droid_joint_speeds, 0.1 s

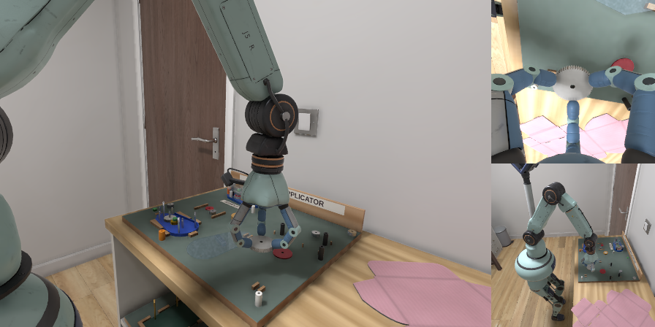R joints 18 24 120 3 31 -2, 386 -128 87, -1 0 -100, 95 -31 -1, 45, tips 0 -32 133, 26 15 132, -25 14 132. Torso joints 303. Base. Camera 15 -418 357, 72 66 -23, 68 -73 4

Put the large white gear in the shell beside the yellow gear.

[-0.53, -0.17, 0.17, -0.08, -0.02, 0.59, 0.79, 0.000, 0.006, -0.010, 0.000, 0.000, 0.000, 0.011, -0.012, 0.001, 0.000, 0.000, 0.000, 0.00]
